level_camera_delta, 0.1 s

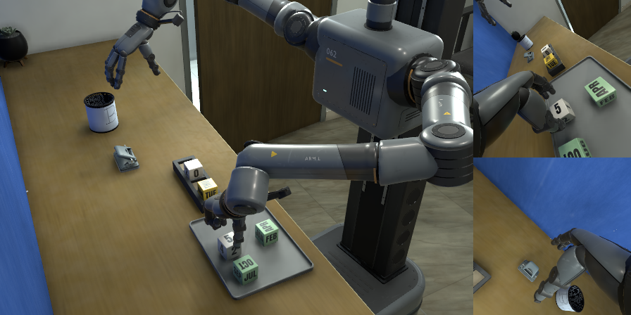R -270 574 1190, 0 100 0, -82 0 -57, 96, tips 17 -13 122, 29 106 123, 6 107 125, -18 107 121. L -27 771 810, -1 100 0, 52 1 -85, 58, tips 16 -9 123, 27 -84 125, 6 -84 124, -13 -40 66. Base. Camera 836, -1 57 82, 100 1 0

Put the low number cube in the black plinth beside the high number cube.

R500500500 L500500500500500499501t500501500i500500500m500500500r500500500 B500500500
